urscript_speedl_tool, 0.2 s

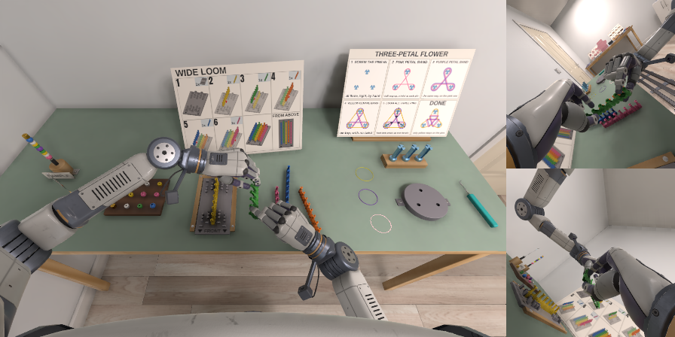R 10 511 250, -75 21 62, -34 -94 -10, 6, tips 16 33 124, 15 65 126, 6 43 66, -10 41 59, -20 38 56. L -5 495 325, 52 85 6, -86 52 3, 6, tips 15 -32 124, 15 -62 126, 6 -44 74, -10 -40 66, -21 -40 59. Base. Head 0 53. Camera 633, 0 80 61, 100 0 0

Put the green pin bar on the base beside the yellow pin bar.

speedl(in_tool([0.000, 0.000, 0.000, 0.00, 0.00, 0.00]), a=5) # right
rq_move(255) # right
set_thumb([0.000, 0.000, 0.000]) # right
set_index([0.000, 0.000, 0.000]) # right
set_middle([0.000, 0.000, 0.000]) # right
set_ring([0.000, 0.000, 0.000]) # right
set_little([0.000, 0.000, 0.000]) # right
speedl(in_tool([0.000, 0.000, 0.000, 0.00, 0.00, 0.00]), a=5) # left
rq_move(253) # left
set_thumb([0.000, -0.015, 0.000]) # left
set_index([0.001, 0.024, 0.000]) # left
set_middle([0.000, 0.000, 0.000]) # left
set_ring([0.000, 0.000, 0.000]) # left
set_little([0.000, 0.000, 0.000]) # left
set_base([0.000, 0.000, 0.00])
set_head([0.00, 0.00])
